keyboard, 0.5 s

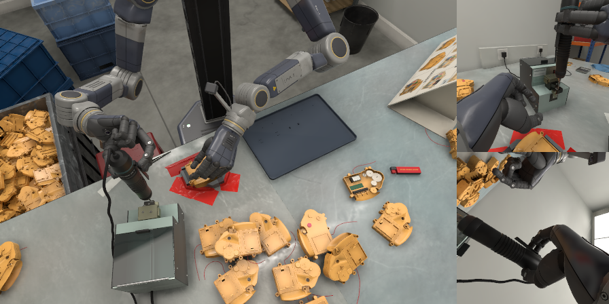R -213 468 248, 28 -11 -95, 96 -6 29, 39, tips 16 21 124, 24 75 125, 6 75 126, -11 43 56, -22 42 51. L -113 623 319, -69 67 -26, -3 34 94, 12, tips 15 -28 124, 15 -66 125, 6 -43 74, -10 -41 66, -21 -39 60. Base. Camera 738, -4 86 51, 100 4 0

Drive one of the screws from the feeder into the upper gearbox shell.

R> f5 x15
